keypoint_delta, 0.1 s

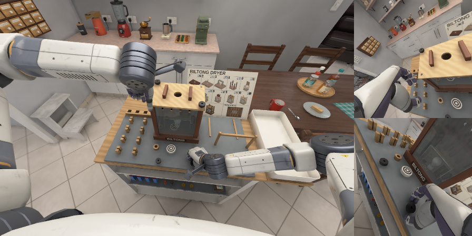R 83 661 262, 0 100 0, -40 0 91, 38, tips 15 20 125, 23 74 125, 6 74 125, -10 40 66, -21 39 60. L -107 334 354, 0 100 0, 40 0 -92, 39, tips 15 -20 124, 24 -74 125, 6 -74 125, -10 -40 66, -22 -39 60. Base. Head 6 50. Camera 691, 0 76 65, 100 0 0

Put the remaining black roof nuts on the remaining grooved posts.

R500500500491500521510500479t500512500i500489501m500488500r500500500l500500500 L500500500498500504501500496t500501500i500499500m500500500r500500500l500500500 B500500500
